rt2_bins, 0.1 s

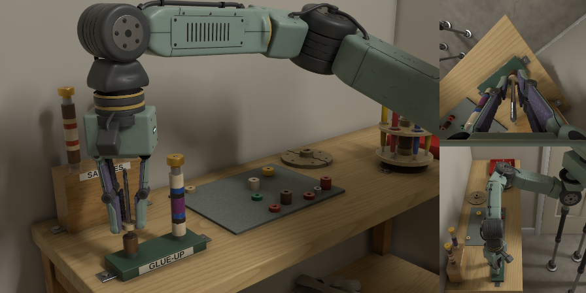R 714 206 80, 0 0 -100, 91 42 0, 18. Camera 314 702 374, 44 -85 -30, -89 -45 -2

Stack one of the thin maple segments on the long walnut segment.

0 128 128 126 128 128 128 254
